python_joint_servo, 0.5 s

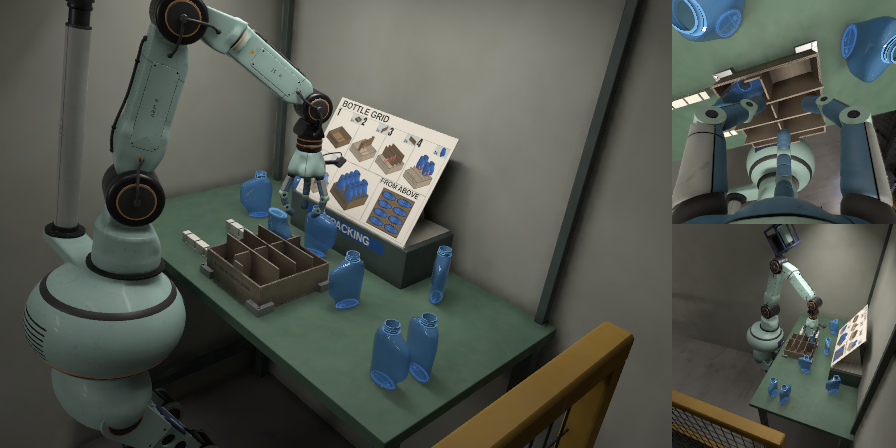R joints 20 2 118 0 54 117, 340 -133 192, -4 -4 -100, -72 -69 5, 47, tips 0 -32 147, 27 16 146, -27 15 147. Torso joints 268. Base. Camera -571 -1144 805, 64 63 -43, 73 -68 10
arm.servo_j([0.342, 0.034, 2.058, 0.002, 0.938, 2.036])
arm.gripper.move(0.047)
arm.move_thumb(0.000, -0.032, 0.147)
arm.move_index(0.027, 0.016, 0.146)
arm.move_middle(-0.027, 0.015, 0.147)
torso.move(0.268)
base.move(0.000, 0.000, 0.000)

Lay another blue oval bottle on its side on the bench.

arm.servo_j([0.682, 0.172, 1.865, 0.061, 0.995, 2.011])
arm.gripper.move(0.049)
arm.move_thumb(0.000, -0.032, 0.146)
arm.move_index(0.028, 0.016, 0.147)
arm.move_middle(-0.027, 0.016, 0.146)
